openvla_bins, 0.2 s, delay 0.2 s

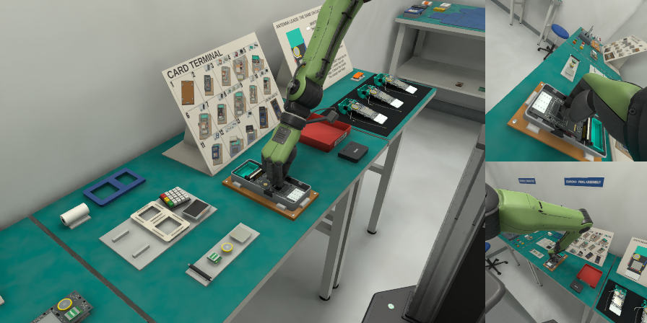R 93 48 943, 0 81 58, -64 45 -63, 0, tips 14 43 123, 18 50 125, 7 48 124, -10 41 58. Base. Camera 1443, 0 -82 -57

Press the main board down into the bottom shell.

129 128 127 128 128 129 0 128 128 128 128 128 128 128 128 128 128 128 128 128 128 128
